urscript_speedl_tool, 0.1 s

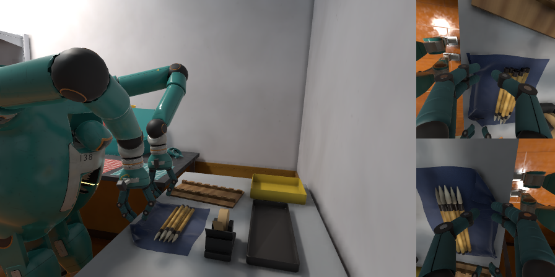R -191 365 744, 10 99 -2, -98 10 16, 20, tips 0 -19 146, 12 18 147, -12 18 147. L -149 365 936, 12 99 -2, 98 -12 -15, 20, tips 0 19 146, 12 -18 147, -12 -18 146. Base. Camera 420, 1 17 99, 100 -5 0

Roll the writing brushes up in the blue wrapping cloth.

speedl(in_tool([0.022, -0.133, -0.024, -0.28, 0.01, 0.00]), a=5) # right
rq_move(215) # right
set_thumb([0.000, 0.000, 0.000]) # right
set_index([0.000, 0.000, 0.000]) # right
set_middle([0.000, 0.000, 0.000]) # right
speedl(in_tool([-0.018, 0.118, -0.023, 0.23, 0.01, -0.01]), a=5) # left
rq_move(214) # left
set_thumb([0.000, 0.000, 0.000]) # left
set_index([0.000, 0.000, 0.000]) # left
set_middle([0.000, 0.000, 0.000]) # left
set_base([0.000, 0.000, 0.00])
